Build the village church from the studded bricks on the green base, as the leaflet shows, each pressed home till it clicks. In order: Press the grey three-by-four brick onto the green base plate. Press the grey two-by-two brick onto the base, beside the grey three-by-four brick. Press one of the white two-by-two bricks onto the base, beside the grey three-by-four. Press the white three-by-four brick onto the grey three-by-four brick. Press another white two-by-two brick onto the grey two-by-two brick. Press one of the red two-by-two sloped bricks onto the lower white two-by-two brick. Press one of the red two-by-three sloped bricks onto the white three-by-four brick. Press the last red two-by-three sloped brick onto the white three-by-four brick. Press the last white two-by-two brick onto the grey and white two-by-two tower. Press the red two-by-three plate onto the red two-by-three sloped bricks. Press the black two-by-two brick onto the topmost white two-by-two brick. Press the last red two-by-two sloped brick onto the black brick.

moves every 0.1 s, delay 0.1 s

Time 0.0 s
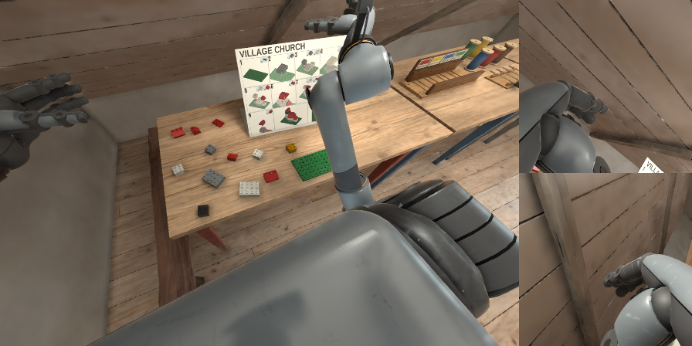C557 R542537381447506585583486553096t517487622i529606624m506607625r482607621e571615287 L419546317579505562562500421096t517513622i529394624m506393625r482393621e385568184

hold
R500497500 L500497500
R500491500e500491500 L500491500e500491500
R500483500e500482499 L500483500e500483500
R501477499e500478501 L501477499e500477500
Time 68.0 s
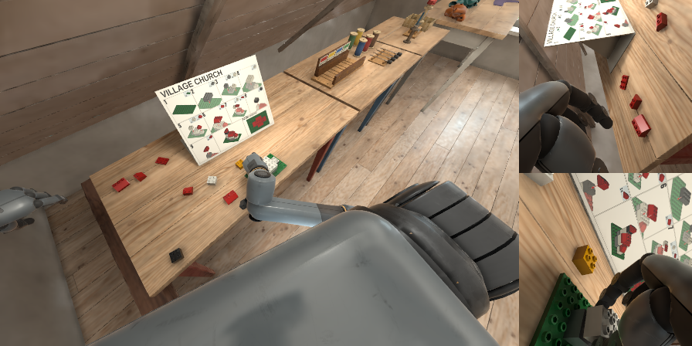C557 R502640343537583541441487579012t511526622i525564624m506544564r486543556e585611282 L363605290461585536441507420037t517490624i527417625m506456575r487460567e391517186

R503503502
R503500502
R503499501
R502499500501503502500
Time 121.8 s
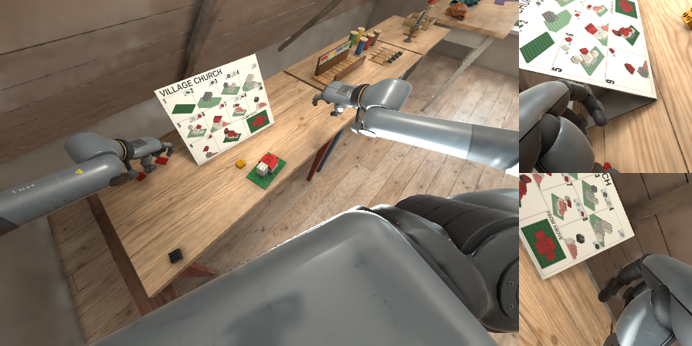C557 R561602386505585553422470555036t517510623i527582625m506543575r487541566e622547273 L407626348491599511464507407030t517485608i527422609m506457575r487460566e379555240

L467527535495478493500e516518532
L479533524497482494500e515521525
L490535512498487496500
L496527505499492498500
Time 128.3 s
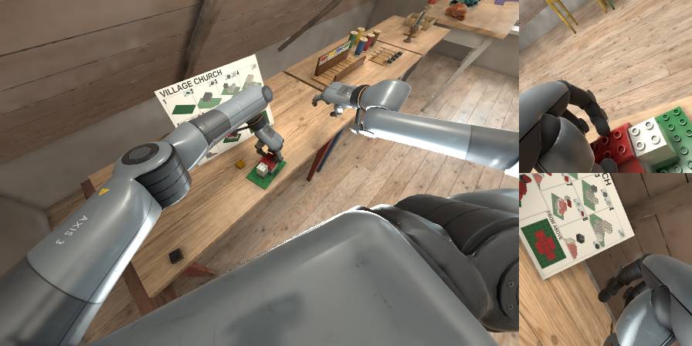C557 R561602386505585553422470555036t517510623i527582625m506543575r487540566e622547273 L510633353499600499409499543014t517476608i526434609m506455563r487458557e458562289

hold
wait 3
L500499500
L500498500500501499500
L500498500
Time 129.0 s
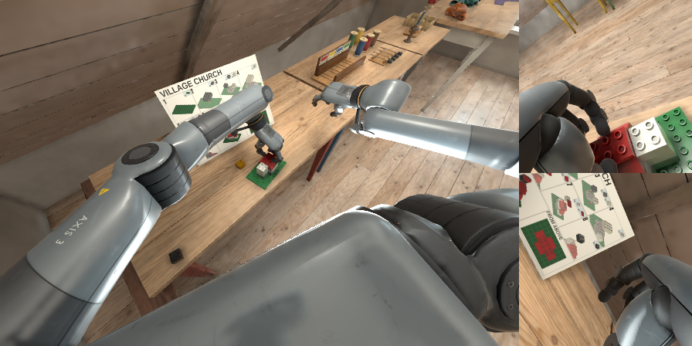C557 R561602386505585553422470555036t517510623i527582625m506543575r487541566e622547273 L510633353499600499410499543014t517476608i526434609m506455563r487458557e458562289

hold
hold
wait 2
L500496499
L500494499
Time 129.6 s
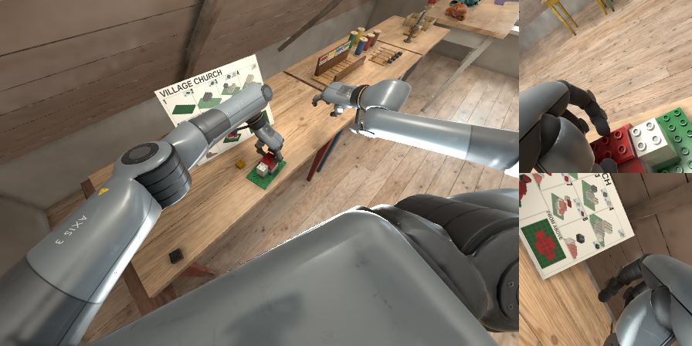C557 R561602386505585553422470555036t517510623i527582625m506543575r487540566e622547273 L510632353499600499410500543014t517476608i526434609m506455563r487458557e457562289

L500496499499500501500
L500499500
L501501500
hold
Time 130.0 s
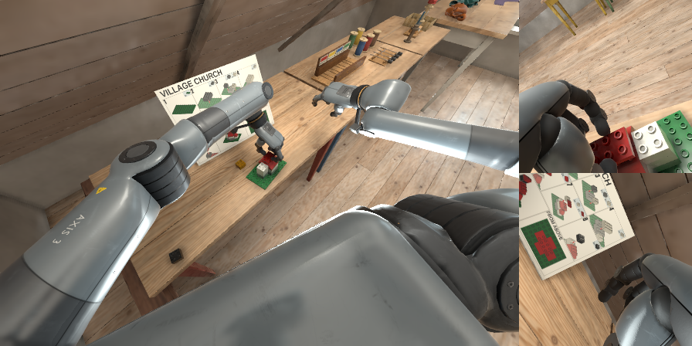C557 R561602386505585553422470555036t517510623i527582625m506543575r487541566e622547273 L510631353499600498410500543014t517476608i526434609m506455563r487458557e458562289

L499501500
hold
L500500500
hold
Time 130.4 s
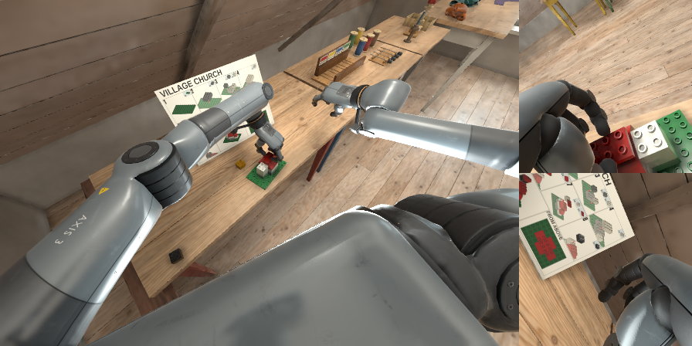C557 R561602386505585553422470555036t517510623i527582625m506543575r487541566e622547273 L510631353499600498410500543014t517476608i526434609m506455563r487458557e459562289

hold
Lt502495498r500499500
L500499500
L500494500
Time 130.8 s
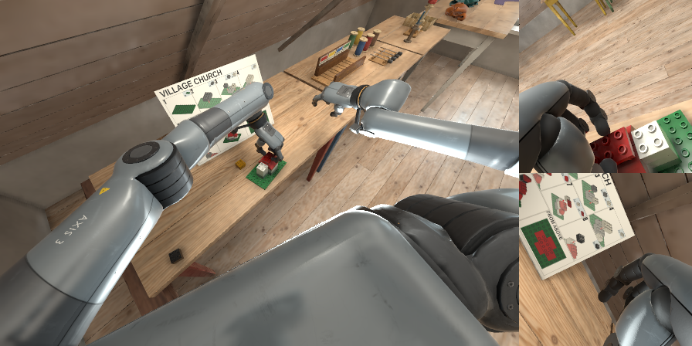C557 R561602386505585553422470555036t517510623i527582625m506543575r487540566e622547273 L510631353499600498410500543014t517476608i526434609m506455563r486458557e459562289

L500491499
hold
L500500499499500500500
hold
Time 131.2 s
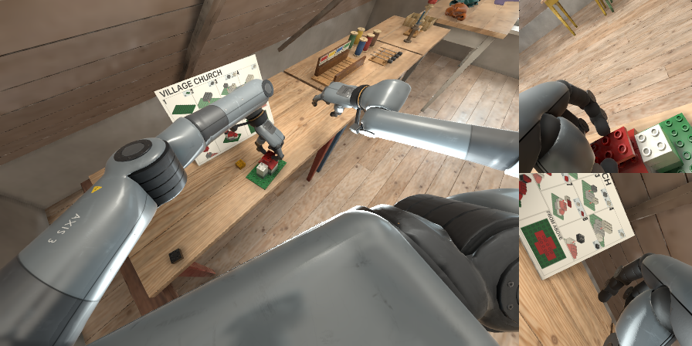C557 R561602386505585553422470555036t517510623i527582625m506543575r487540566e622547273 L510629352499600498410500543014t518476609i526435609m506455563r486457557e457561289

hold
hold
hold
L499499500
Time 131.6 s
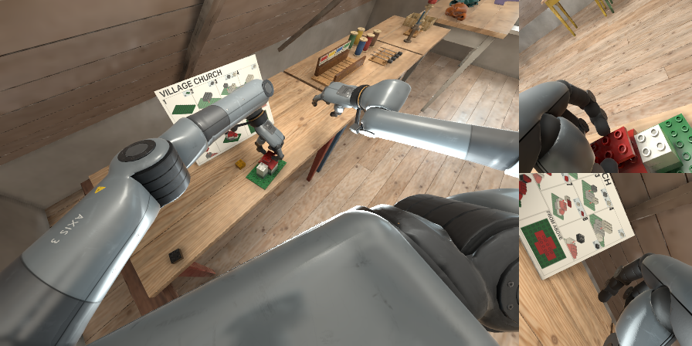C557 R561602386505585553422470555036t517510623i527582625m506543575r487540566e622547273 L511629352498600497410500543014t518476609i526435609m506455563r486457557e458561289

L500498500
L500500500500501500500
hold
L500501499
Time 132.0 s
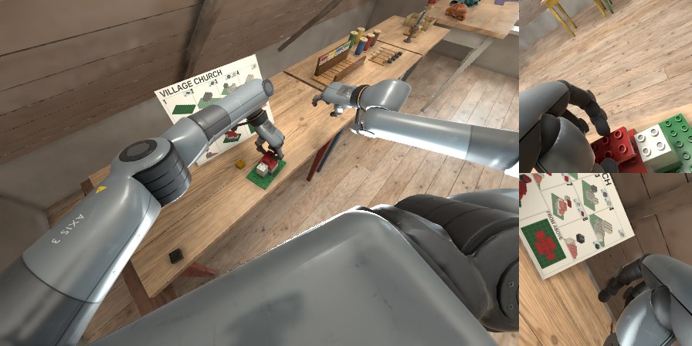C557 R561602386505585553422470555036t517510623i527582625m506543575r487540566e622547273 L511629352499600497410500544014t518476609i526435609m506455563r486457557e459561289

hold
hold
hold
L500498500
hold
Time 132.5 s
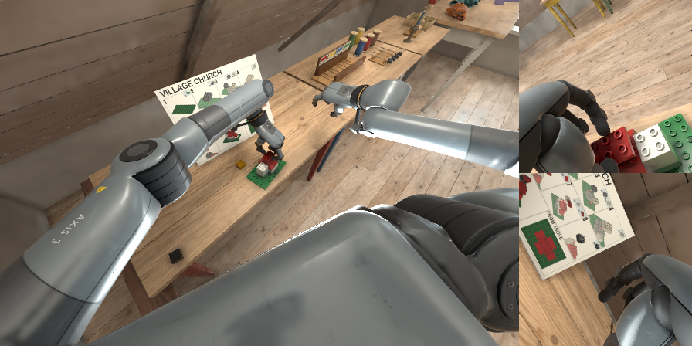C557 R561602386505585553422470555036t517510623i527582625m506543575r487540566e622547273 L510629352498600497410500544014t518476609i526435609m506455563r486457557e458561289

hold
L500501500
hold
hold
